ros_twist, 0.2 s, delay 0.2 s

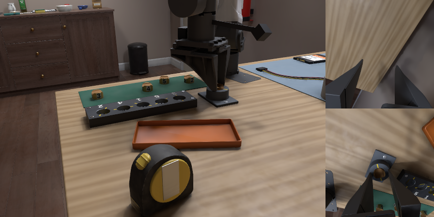R 217 -162 838, 1 0 -100, 91 41 1, 38. L 395 294 911, -1 -2 -100, -5 100 -2, 75. Camera 615 268 1035, -47 -79 -40, -85 53 -4

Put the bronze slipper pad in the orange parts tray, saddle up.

right_twist: {linear: {x: 0.000, y: 0.000, z: 0.000}, angular: {x: 0.00, y: 0.00, z: 0.00}}
right_gripper: {position: 0.026}
left_twist: {linear: {x: 0.000, y: 0.000, z: 0.000}, angular: {x: 0.00, y: 0.00, z: 0.00}}
left_gripper: {position: 0.075}
